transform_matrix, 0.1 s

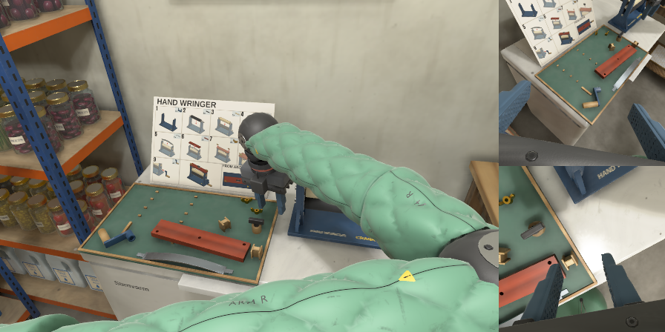R 549 -654 168, 3 -10 -99, -61 -79 7, 44. L 693 -11 382, 18 -79 -59, -98 -19 -4, 110. Base. Camera -76 -567 735, 82 -5 -58, -10 -99 -6
right matrix: 0.793 -0.608 0.028 0.549 -0.603 -0.791 -0.103 -0.654 0.085 0.065 -0.994 0.168; gripper: 0.044
left matrix: 0.081 -0.981 0.178 0.693 -0.589 -0.191 -0.785 -0.011 0.804 -0.042 -0.593 0.382; gripper: 0.110
base: 0.000 0.000 0.000

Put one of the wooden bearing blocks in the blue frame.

right matrix: 0.875 -0.483 0.013 0.542 -0.483 -0.875 -0.037 -0.628 0.030 0.026 -0.999 0.133
left matrix: 0.080 -0.981 0.179 0.693 -0.589 -0.191 -0.786 -0.011 0.804 -0.042 -0.592 0.382
